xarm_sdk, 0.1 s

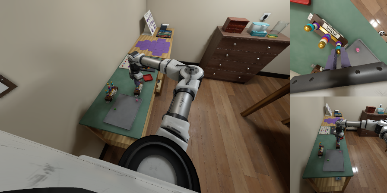R 769 228 113, 0 0 -100, -59 -81 0, 13. Base. Camera 243 19 661, 60 16 -79, 25 -97 0
arm.set_servo_cartesian([768.6, 227.8, 113.1, -179.9, 0.0, -35.9])
arm.set_gripper_position(97)
base.move(0.0, 0.0, 0.0)

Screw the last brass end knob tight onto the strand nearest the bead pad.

arm.set_servo_cartesian([768.6, 228.0, 113.3, -179.9, 0.0, -67.0])
arm.set_gripper_position(74)
base.move(-0.2, 0.1, 0.0)
